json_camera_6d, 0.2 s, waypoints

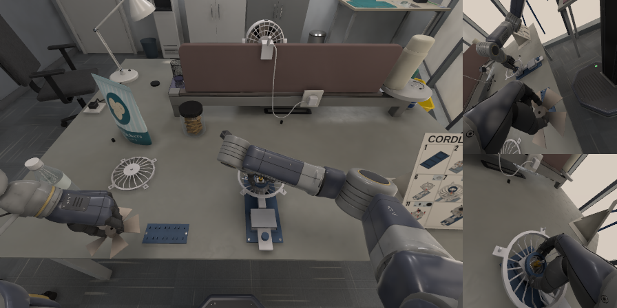R 100 85 678, 1 67 74, 89 -35 30, 48, tips 15 16 124, 24 79 126, 7 78 125, -11 43 56, -22 42 51. L -285 182 468, 0 67 74, -98 13 -12, 12, tips 15 -28 124, 15 -66 125, 6 -44 67, -10 -42 59, -22 -41 54. Base. Head 0 48. Camera 622, 0 -67 -74
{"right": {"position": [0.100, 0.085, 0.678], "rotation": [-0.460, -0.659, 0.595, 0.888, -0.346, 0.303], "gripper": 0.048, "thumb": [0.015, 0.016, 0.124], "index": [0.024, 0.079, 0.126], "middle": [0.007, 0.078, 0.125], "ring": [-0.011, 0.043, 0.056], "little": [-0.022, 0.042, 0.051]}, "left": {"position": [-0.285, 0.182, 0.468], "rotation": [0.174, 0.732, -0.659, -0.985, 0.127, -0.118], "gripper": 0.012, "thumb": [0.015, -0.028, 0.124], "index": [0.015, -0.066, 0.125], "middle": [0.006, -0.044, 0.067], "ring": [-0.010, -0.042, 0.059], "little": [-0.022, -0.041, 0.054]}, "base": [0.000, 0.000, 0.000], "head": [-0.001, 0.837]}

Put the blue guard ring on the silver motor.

{"right": {"position": [0.099, 0.086, 0.679], "rotation": [-0.456, -0.660, 0.597, 0.890, -0.340, 0.304], "gripper": 0.033, "thumb": [0.018, 0.037, 0.120], "index": [0.022, 0.069, 0.125], "middle": [0.006, 0.067, 0.122], "ring": [-0.010, 0.043, 0.055], "little": [-0.022, 0.042, 0.051]}, "left": {"position": [-0.284, 0.182, 0.468], "rotation": [0.173, 0.732, -0.659, -0.985, 0.127, -0.118], "gripper": 0.000, "thumb": [0.015, -0.032, 0.123], "index": [0.015, -0.061, 0.124], "middle": [0.006, -0.044, 0.067], "ring": [-0.010, -0.042, 0.059], "little": [-0.021, -0.041, 0.053]}, "base": [0.000, 0.000, 0.000], "head": [-0.003, 0.836]}
